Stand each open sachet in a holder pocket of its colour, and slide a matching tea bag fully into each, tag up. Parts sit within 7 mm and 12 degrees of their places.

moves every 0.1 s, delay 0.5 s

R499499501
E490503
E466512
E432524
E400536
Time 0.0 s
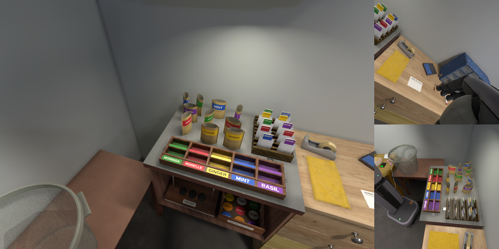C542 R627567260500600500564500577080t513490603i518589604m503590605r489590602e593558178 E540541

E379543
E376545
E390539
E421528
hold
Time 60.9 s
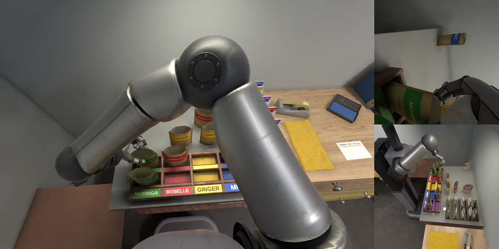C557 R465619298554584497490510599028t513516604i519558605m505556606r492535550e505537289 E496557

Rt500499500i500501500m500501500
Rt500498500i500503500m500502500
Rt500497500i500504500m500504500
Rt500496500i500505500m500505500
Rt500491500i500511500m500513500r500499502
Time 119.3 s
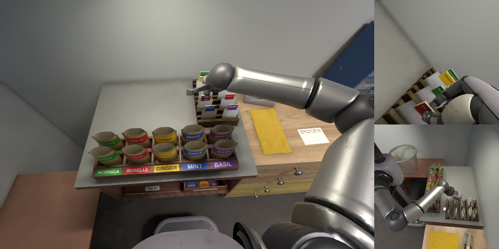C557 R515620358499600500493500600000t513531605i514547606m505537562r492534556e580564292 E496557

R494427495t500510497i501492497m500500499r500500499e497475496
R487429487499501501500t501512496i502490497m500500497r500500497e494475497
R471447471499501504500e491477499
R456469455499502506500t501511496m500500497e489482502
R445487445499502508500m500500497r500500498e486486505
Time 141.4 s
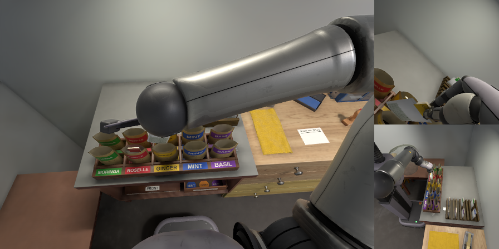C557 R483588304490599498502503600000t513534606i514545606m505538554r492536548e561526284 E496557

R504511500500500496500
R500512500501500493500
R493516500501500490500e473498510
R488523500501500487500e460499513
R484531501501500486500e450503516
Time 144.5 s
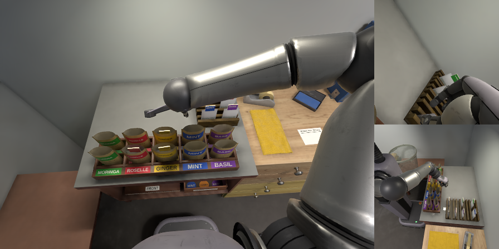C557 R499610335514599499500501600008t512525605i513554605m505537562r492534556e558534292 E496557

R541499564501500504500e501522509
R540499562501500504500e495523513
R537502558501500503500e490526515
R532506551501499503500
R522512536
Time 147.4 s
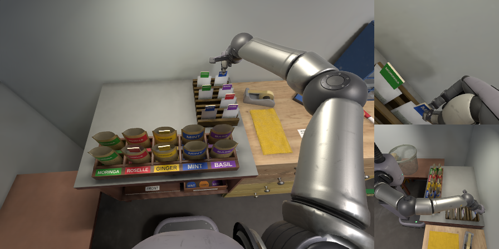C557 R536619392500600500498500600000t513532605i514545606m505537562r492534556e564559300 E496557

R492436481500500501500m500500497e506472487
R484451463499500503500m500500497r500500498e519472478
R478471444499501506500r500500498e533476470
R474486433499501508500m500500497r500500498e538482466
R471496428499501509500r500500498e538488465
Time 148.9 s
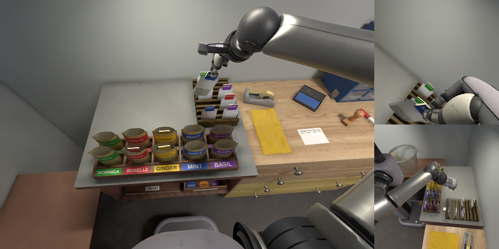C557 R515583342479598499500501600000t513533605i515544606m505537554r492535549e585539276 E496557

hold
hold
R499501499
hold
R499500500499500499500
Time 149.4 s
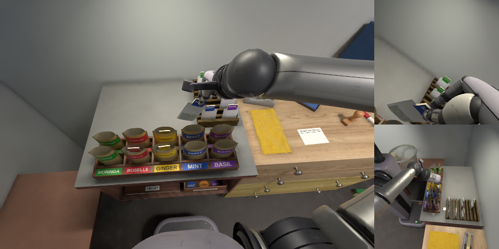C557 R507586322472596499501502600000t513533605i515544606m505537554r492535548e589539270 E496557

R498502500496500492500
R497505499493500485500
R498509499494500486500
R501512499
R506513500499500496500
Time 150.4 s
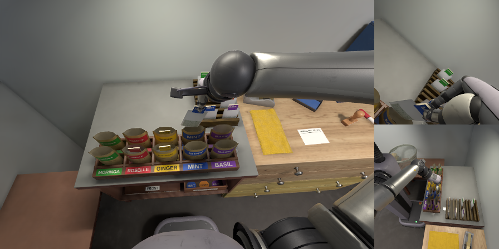C557 R507591320486599492502509600000t513533605i515544606m505537554r492535548e584534274 E496557

R484531499501501486500e460491528
R483538499501501486500e455495531
R486540499501501488500e458500528
R489538498501501491500e466505524
R494530498e478507517
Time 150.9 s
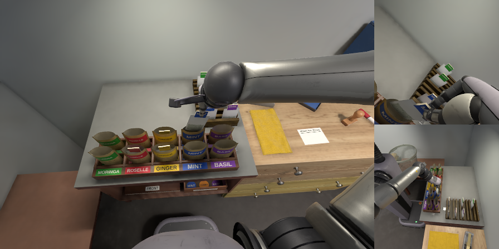C557 R508597320496600492503508600000t513533605i515544606m505537554r492535548e581534276 E496557

R497521499
R499512499
hold
hold
hold
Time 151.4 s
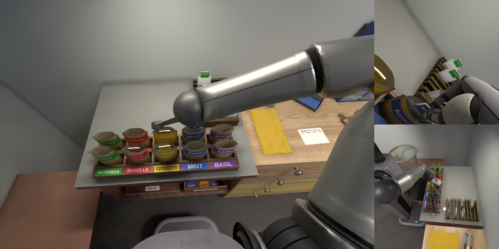C557 R503612320513599493506506600000t513533605i515544606m505537554r492535548e564532288 E496557

hold
hold
R500500500
R500500501
hold
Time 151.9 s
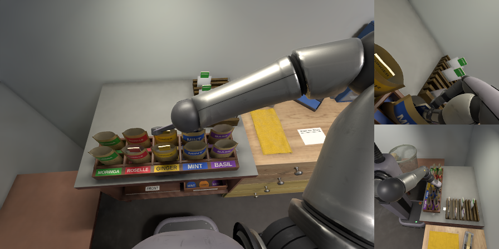C557 R503617320514599493506506600000t513533605i515544606m505537554r492535548e560533291 E496557

hold
hold
hold
R499499499t501509497i501491497m500500501
R500496499t500502499i500498499m500500504r500499503
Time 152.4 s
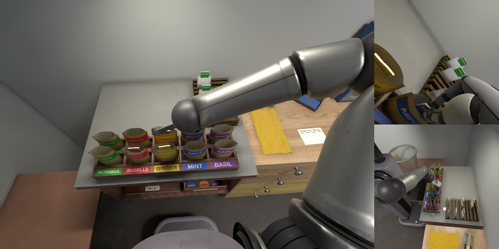C557 R503617320514599493506506600000t513533605i515544606m505537554r492535548e560533291 E496557

R501487501t500495499i499506499m500499506r500498505
R505476505t500493499i498510499m500499506r500498506
R517469519501498501500t500493499i498511499m500500505
R531469533502497503500i499507500m500500502r500500503
R544476547502496505500t500498500m500501501e550516478
R552485555503495507500
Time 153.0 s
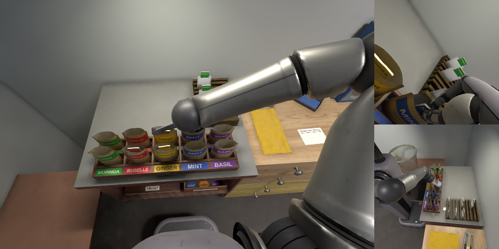C557 R503616320514599493506506600000t513532605i514544606m505537556r492535550e561533291 E496557

R556495559503494507500
R556504559503494507500
R552513554503495506500
R544521547503496505500
R531526533
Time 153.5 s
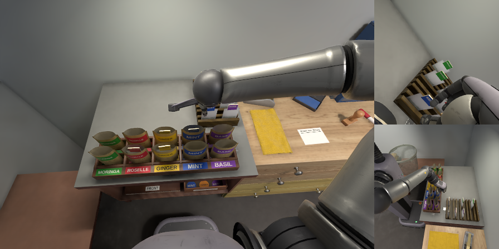C557 R514605333510599495502504600008t513525604i513554605m505537562r492533556e572533284 E496557

R517527519e503517506
R506519507501499500500
hold
hold
hold
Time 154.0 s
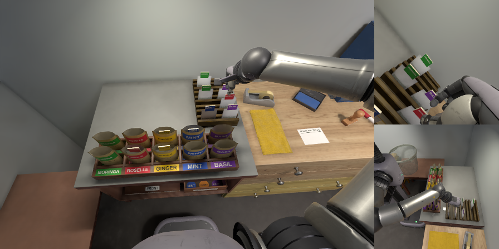C557 R536609356500600499494501600008t513525604i513554605m505537562r492533556e586544279 E496557

hold
hold
hold
hold
hold
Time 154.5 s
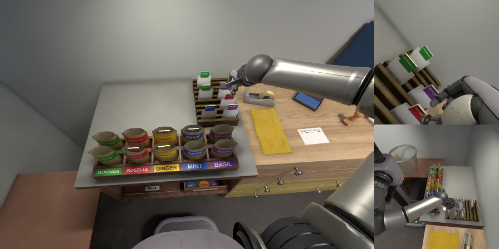C557 R539615359500600500493500600008t513525604i513554605m505537562r492533556e587549280 E496557

R498508500t500505500i500496500
R498515500
R499515500t500505500i500495500
R499507500t500504500i501495500
Rt500504500i501495500
R499497499t500504500i501495500
R499486499t500504500i501495500
R499472499t500505500i501495499
R499453499t500506500i501494499
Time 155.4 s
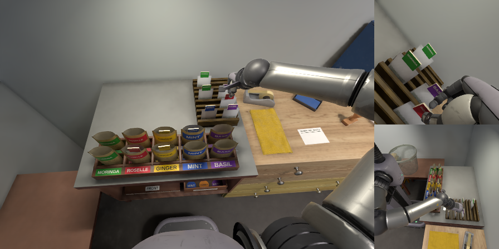C557 R538619359500600500493500600002t513529604i513550605m505537562r492533556e586550281 E496557

R498439499t500507499i501493498
R494428497i500496499e500480488
R486428492499501501500t501510497i501491497m500500499r500500499e497480490
R467446482499501503500t501512496i501489496m500500497r500500497
R447468472499501505500
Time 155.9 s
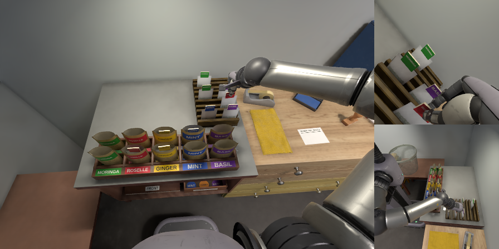C557 R538616359500600500493500600000t513532605i514546606m505537562r492533556e586548281 E496557

R432487465499501506500m500500497
R427495463499501507500m500500497r500500498e476480509
R427499462499502508500r500500498e473482511
R427501462499502509500m500500497r500500498e469483513
R427501462499502509500r500500498e464482513
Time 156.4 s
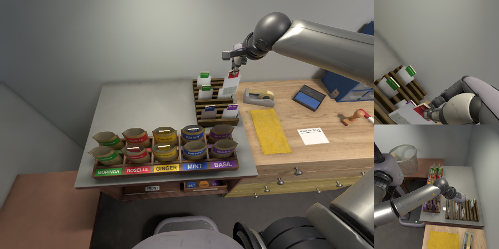C557 R534589357498600500494500600000t513534606i514546606m505537561r492534555e585540276 E496557

R427501462499501509500m500500498r500501498e459482513
R426500461498501509500e455482512
R427501462498501508500e451483511
R431501464499502507500r500501499e449486509
R438501467499501506500e451489506
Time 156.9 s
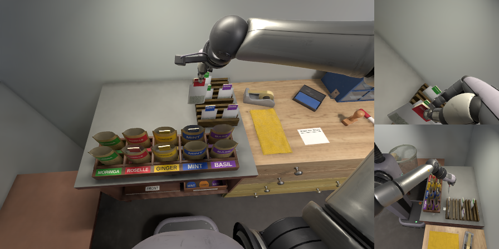C557 R504586342488599499496501600000t512534605i514546606m505537557r492534551e575531280 E496557

R450502473500501504500r500501499e459493504
R463502480
R479502489500500501500
hold
R498500499
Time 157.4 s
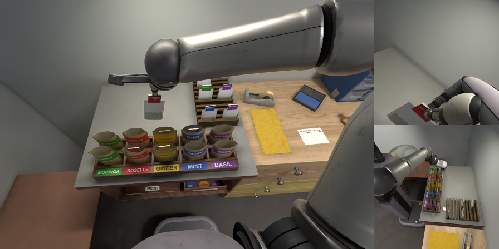C557 R473587326476597497498502600000t512534605i514546606m505537555r492535549e555524285 E496557

hold
hold
hold
hold
hold
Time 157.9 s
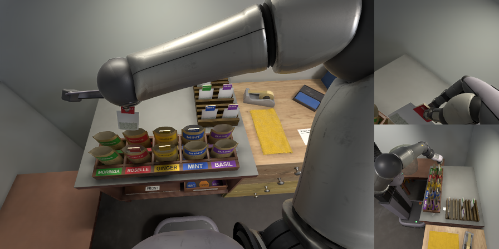C557 R459587318473596497499502600000t512534605i514546606m505537555r492536548e543522286 E496557

hold
R500500500
hold
hold
R500501500500501502500
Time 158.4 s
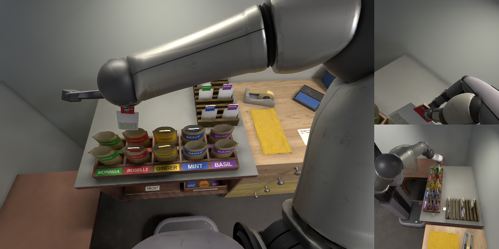C557 R458587318473596497499503600000t512534605i514546606m505537555r492536548e543522286 E496557

R500503501500502503500
R502507501
R504511501
R506513500
R506513500501500498500
R504511500501500496500
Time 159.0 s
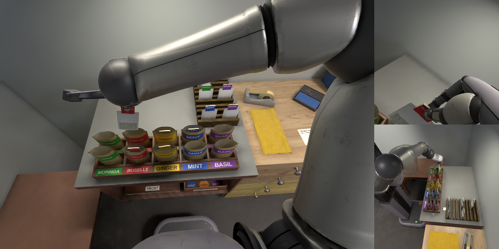C557 R459588318472596497499503600000t512534605i514546606m505537555r492536548e543522286 E496557

R500512500501500493500
R494516498501501490500
R488523497501501487500
R485531496501501486500e456508506
R484537495501501486500e454513507
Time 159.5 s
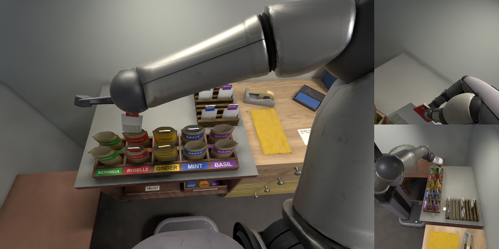C557 R461592319471596498501502600000t512534605i514546606m505537555r492536548e544523287 E496557

R488540495501502488500e458516507
R492540496501502491500e464517505
R496532497e476514504
R498522498e486510503
R499512499
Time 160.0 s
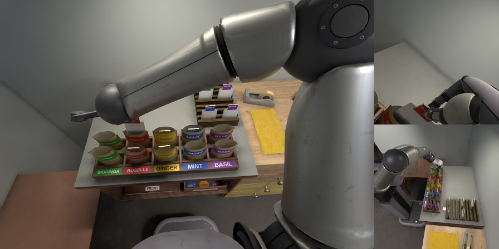C557 R458602318487599500502501600000t512534605i514546606m505537555r492536548e533523288 E496557

R500505499
hold
hold
hold
hold
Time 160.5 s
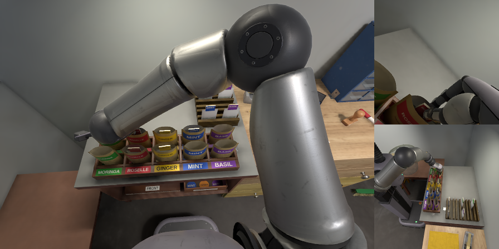C557 R456616317497600501504499600000t512534605i514546606m505537555r492536548e519529290 E496557

R500498500
R500496500t501506498i501494498m500500501r500499501
R500487499t501497499i500502499m500500505r500499504
R500479499t500492499i499507499m500499507r500498506
R500473499t500491499i499508499r500499506
R500473499
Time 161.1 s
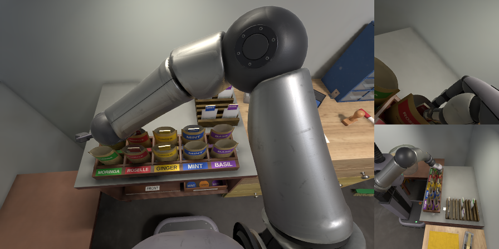C557 R455617317497600501504499600000t512534605i514546606m505537555r492536548e519530291 E496557

R500481500m500500501
R499490500
R499497500
hold
hold
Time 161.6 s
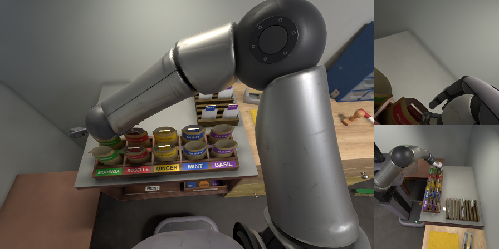C557 R456610317497600501504499600004t512527604i513552605m505536561r492534554e521527289 E496557

hold
R497497501500499501500e503504505
R491492506499496503500e507508510
R483482514498492506500e515515517
R478472527497489509500e522524523
R481463544497487513500e530534528
R494459564499488514500e538543530
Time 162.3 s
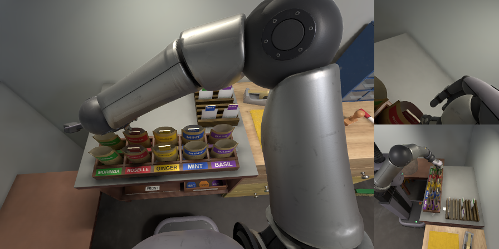C557 R455606317497600501504499600007t512525604i513554605m506536562r492534555e522525288 E496557

R517461585501491514500e544551529
R546472602503497512500e548558525
R577490611504502508500e550562518
R604512609504506502500e549562510
R622531596502508497500e546557502
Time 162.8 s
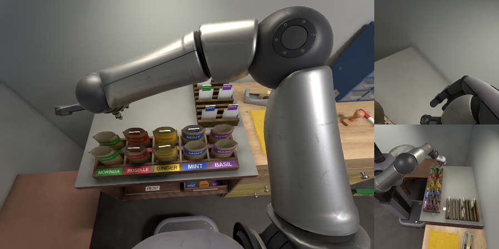C557 R448598325488599497492502600007t512525604i513554605m506536562r492534555e529533295 E496557

R626543575501509494500e542550497
R616546552499509492500e535541493
R593540532499507492500e526530492
R561528516499505494500e516521494
R529513507e508510496
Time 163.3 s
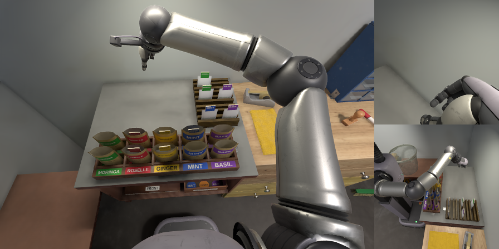C557 R469589366473596498487498599008t512525604i513554605m506536562r492534555e548557305 E496557

hold
R500500499
hold
hold
hold
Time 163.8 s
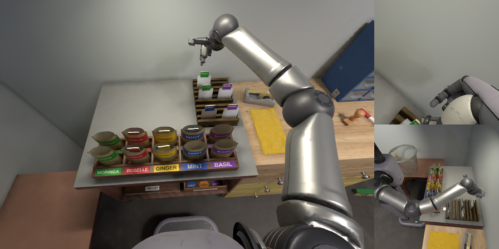C557 R514606390481598500499500600008t512525604i513554605m506536562r492534555e562573302 E496557

hold
R497497498
hold
hold
hold
hold
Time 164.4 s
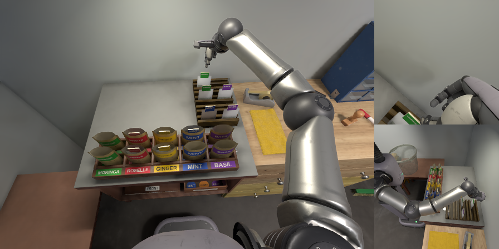C557 R517608390483598500500500600008t512525604i513554605m506536562r492534555e563575302 E496557

R499508498
R499517498
R499523499
R499521499
R499514499
hold
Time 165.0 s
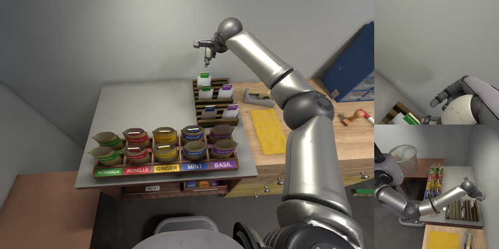C557 R517607390482598500500500600008t512525604i513554605m506536562r492534555e563575302 E496557

hold
hold
hold
hold
hold
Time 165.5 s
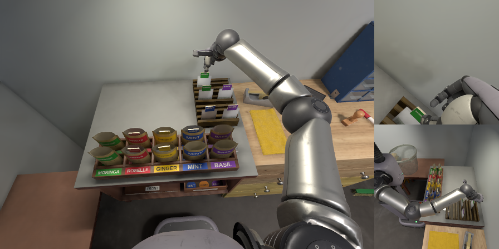C557 R517615390482598500500500600008t512525604i513554605m506536562r492534555e563577302 E496557

R500499499
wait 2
R499509499t500505500i500496500
R499517500
R499517500
R499508500t500504500i500496500
Rt500504500i500496500
R499496498t500504500i501496500
R499486498t500504500i501495500e500497501
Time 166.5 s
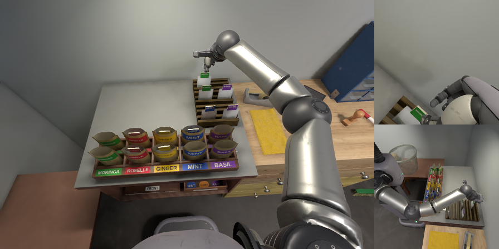C557 R517616390482598500500500600007t512525604i513553605m506536562r492534555e563578302 E496557

R499472498t500504500i501496500e500493501
R497455496500500501500t500505500i500495499
R492443492t500506500i501494499
R479439480500500503500t500508499
R466443468499500504500i501493498e503478499
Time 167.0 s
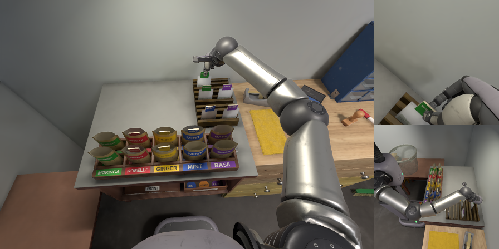C557 R517621390482598500500500600000t513532604i513547605m506536562r492534555e563579301 E496557

R455452457499500505500t501508498e502485499
R449461451499500505500t501513496i502488496m500500498r500500498e499489500
R445473448500500505500m500500497
R443483446500500506500r500500497
R441493444499500506500m500500497e490499504
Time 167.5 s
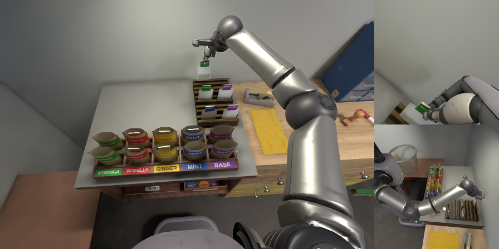C557 R515603388481598500500500600000t512534606i514546606m505536562r492534555e564573302 E496557

R441498443499500507500m500500497r500500498
R441500443499500507500r500500498
R441501444499500507500m500500497r500500498e475499508
R441500444499499506500r500500498e468499509
R440500444499499506500m500501498r500501498e462499509
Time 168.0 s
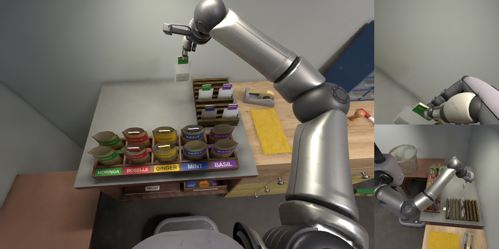C557 R493587368474596500500500600000t513535606i515546606m505536559r492534553e564566302 E496557

R440500444499500506500e458499508
R441501444499500506500e455497506
R445501447499500505500r500501499e452495503
R450501452e455496501
R460501462500500502500
